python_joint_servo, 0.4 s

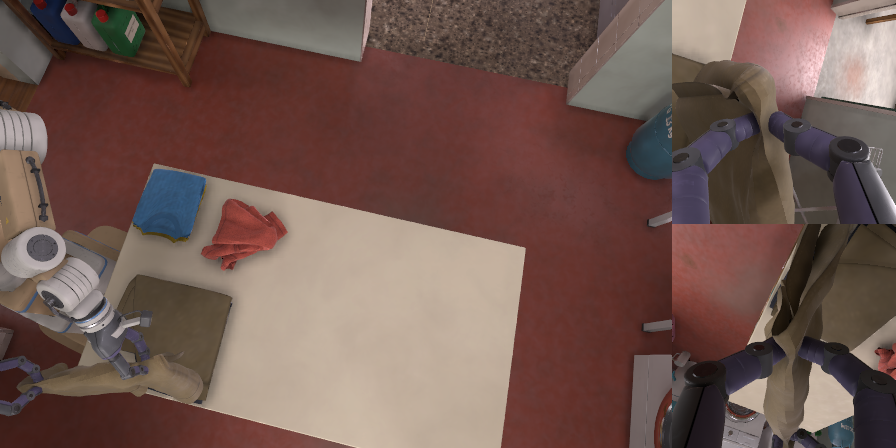R joints 137 15 -108 108 -70 20 58, 418 -129 342, 35 4 -93, -54 82 -17, 3, tips 0 -4 144, 0 16 144. L joints 122 -1 -120 64 -37 19 -60, 590 -18 349, 49 -43 -76, 43 -64 64, 1, tips 0 -4 143, 0 -22 145. Torso joints 551. Base. Camera 910 162 1263, -11 25 -96, 91 41 0
right.servo_j([2.391, 0.266, -1.881, 1.882, -1.221, 0.348, 1.010])
right.gripper.move(0.003)
right.move_thumb(0.000, -0.004, 0.144)
right.move_index(0.000, 0.016, 0.144)
left.servo_j([2.129, -0.011, -2.096, 1.119, -0.639, 0.336, -1.052])
left.gripper.move(0.001)
left.move_thumb(0.000, -0.004, 0.143)
left.move_index(0.000, -0.022, 0.145)
torso.move(0.551)
base.move(0.000, 0.000, 0.000)

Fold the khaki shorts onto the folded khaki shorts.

right.servo_j([2.431, 0.201, -1.938, 1.883, -1.217, 0.378, 1.250])
right.gripper.move(0.000)
right.move_thumb(0.000, 0.021, 0.128)
right.move_index(0.000, -0.020, 0.123)
left.servo_j([2.026, -0.069, -2.110, 0.964, -0.462, 0.382, -1.206])
left.gripper.move(0.000)
left.move_thumb(0.000, -0.027, 0.127)
left.move_index(0.000, 0.016, 0.125)
